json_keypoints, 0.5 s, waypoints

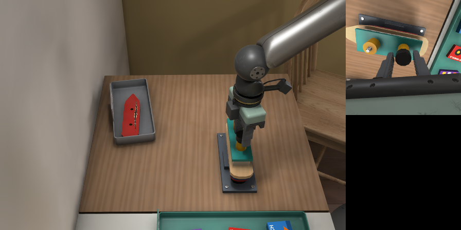R 590 86 151, 0 0 -100, -28 96 0, 38. Base. Camera 743 828 929, 2 -72 -69, -100 -1 -2
{"arm": {"points": [589.6, 86.0, 271.1, 598.0, 58.8, 151.0, 581.6, 113.9, 151.1]}, "base": [0.0, 0.0, 0.000]}

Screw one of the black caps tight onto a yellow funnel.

{"arm": {"points": [590.0, 86.2, 271.2, 618.3, 82.2, 151.2, 561.4, 90.9, 151.3]}, "base": [-0.2, 0.0, 0.000]}
